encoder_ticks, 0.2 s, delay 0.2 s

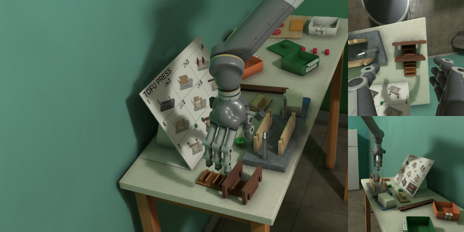R joints -12 30 17 107 -26 52 -63, 530 226 141, -1 0 -100, 10 100 0, 137, tips 0 -82 176, 30 78 178, 0 78 178, -30 79 178. Torso joints 852. Base. Camera -20 1197 1015, 51 -66 -55, -83 -54 -12
1914,2392,2242,3268,1755,2640,1332,137,0,-82,176,30,78,178,0,78,178,-30,79,178,852,0,0,2048

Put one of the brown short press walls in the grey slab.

1903,2451,2245,3260,1732,2584,1310,137,0,-82,175,30,79,178,0,79,178,-30,79,178,852,0,0,2048
